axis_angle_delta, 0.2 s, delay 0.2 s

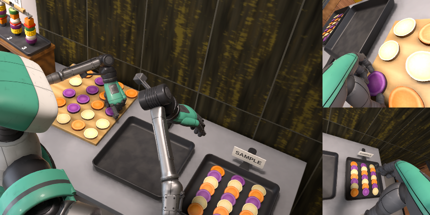R 434 -156 396, 0 0 -100, 100 0 0, 96, tips 15 -12 123, 21 106 124, 4 106 125, -13 107 122, -28 104 102. L 493 341 14, 1 1 -100, 6 100 1, 31, tips 16 -14 109, 16 -76 109, 6 -44 65, -10 -41 59, -22 -40 53. Base. Camera -120 -788 1278, 44 58 -68, 85 -52 10

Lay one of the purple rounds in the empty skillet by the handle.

right position: 0.2 0.1 0.0; rotation: -0.41 0.91 0.09 0.1
left position: 0.3 -1.0 2.6; rotation: -0.75 0.63 -0.20 0.6; gripper: 1.5; thumb: 0.1 -0.9 -0.2; index: 0.1 0.7 -0.3; middle: 0.0 -0.1 -0.2; ring: 0.0 0.0 -0.2; little: 0.0 -0.1 -0.2
base: 0.0 0.0 0.0
